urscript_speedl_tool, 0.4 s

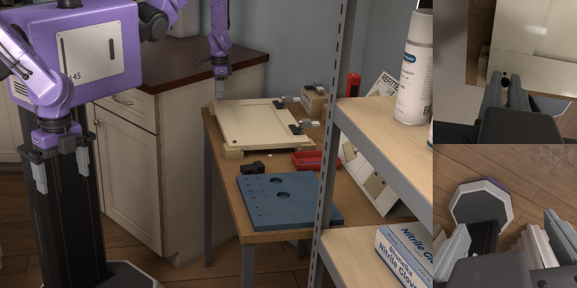R -333 568 982, 0 100 0, -68 0 -74, 94. L 16 692 1843, 0 100 0, 14 0 -99, 11. Base. Camera 1548, 0 44 90, 100 -1 0

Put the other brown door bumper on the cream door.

speedl(in_tool([0.000, 0.000, 0.000, 0.00, 0.00, 0.00]), a=5) # right
rq_move(0) # right
speedl(in_tool([-0.002, 0.001, 0.021, 0.00, 0.00, 0.00]), a=5) # left
rq_move(233) # left
set_base([0.000, 0.000, 0.000])
